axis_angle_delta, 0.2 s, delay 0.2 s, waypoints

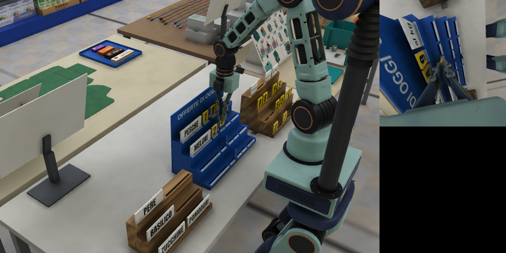R 398 -98 175, 0 0 -100, -100 1 0, 4. Base. Camera -241 1077 1049, 46 -68 -57, -83 -56 1

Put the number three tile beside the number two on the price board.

position: 0.0 0.0 -0.3; rotation: -0.61 -0.57 0.55 0.5; gripper: 0.1
base: 0.0 0.0 0.0
